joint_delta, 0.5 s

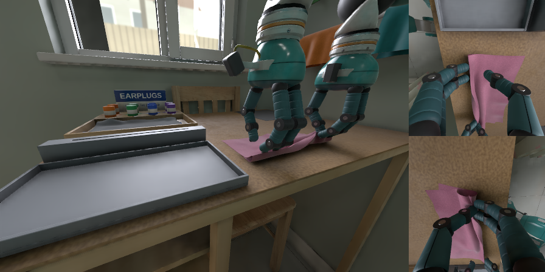R joints 94 116 -72 132 -80 72 39, 366 -381 35, 1 0 -100, -100 -2 -1, 0, tips 0 -8 144, 12 3 146, -12 1 146. L joints 130 8 -80 81 -84 85 101, 364 -203 38, 3 0 -100, 100 -1 3, 26, tips 0 21 144, 12 -22 146, -12 -22 145. Torso joints 340. Base. Head -19 19. Camera 178 -30 123, 90 -31 -32, -32 -95 0

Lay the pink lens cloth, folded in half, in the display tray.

R500500500500500500500501t500517491i500487493m500486493 L503502499519494495523498t500502501i500500501m500501502 E501500
